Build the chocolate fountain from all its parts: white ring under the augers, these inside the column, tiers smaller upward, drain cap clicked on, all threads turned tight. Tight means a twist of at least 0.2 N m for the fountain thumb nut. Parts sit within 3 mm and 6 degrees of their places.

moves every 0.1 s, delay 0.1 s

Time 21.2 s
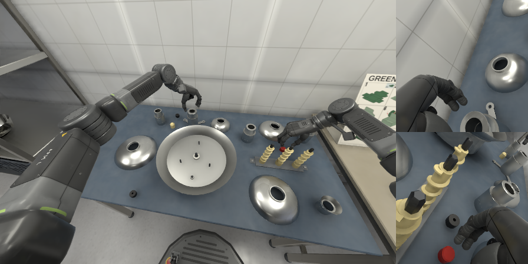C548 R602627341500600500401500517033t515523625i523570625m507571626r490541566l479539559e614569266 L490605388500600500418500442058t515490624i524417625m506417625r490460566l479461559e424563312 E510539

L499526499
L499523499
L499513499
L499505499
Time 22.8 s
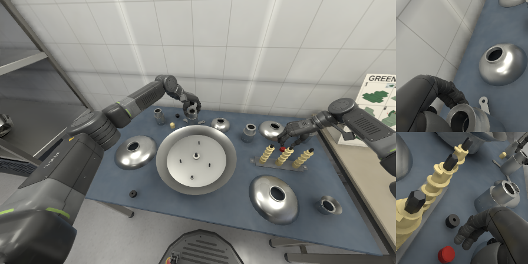C548 R602627341500600500401500517033t515523625i523570625m507571626r490541566l479539559e614569266 L490615388500600500418500442046t515484624i524424625m506423625r490460566l479461559e425568311 E510539

Lt501479496r500500497
L500491498t501478496i499512498m500512497r500500497l501499498
L500478497500501500500l501499498e499488502
L500460494500503500500r500500497l500500498e497480502
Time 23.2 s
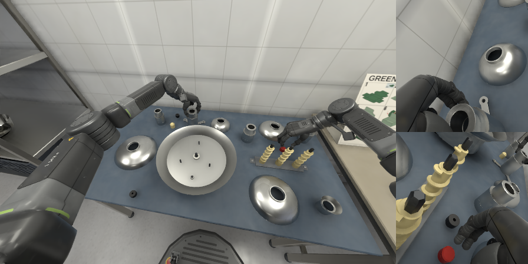C548 R602627341500600500401500517033t515523625i523570625m507571626r490541566l479539559e614569266 L490614387500600500418500442043t515483624i524425625m506424625r490460562l479460556e425568311 E510539

L500444488500505500500t502478495r500500497l500500498e495475502
L502437482500507499500e494474501
L501436479500509500500r500499497l500499498e494473499
R499499499 L502448473500512500500e493480498
